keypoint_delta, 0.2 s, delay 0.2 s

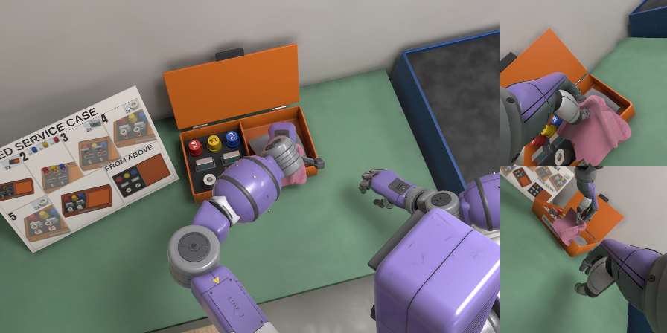R 270 1209 466, -17 97 19, -65 -26 72, 27, tips 15 26 124, 21 68 125, 4 68 125, -13 68 122. L 60 1180 579, 0 100 4, -2 4 -100, 0, tips 15 -42 122, 21 -57 125, 4 -56 125, -12 -53 122. Base. Camera 1300, -2 91 41, 100 3 0

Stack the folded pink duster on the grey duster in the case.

R500500500497499503502502497t501500500i500500500m500500500r500500500 L494513521501501500496501500t501490496i500507498m501503499r500500499 B500500500
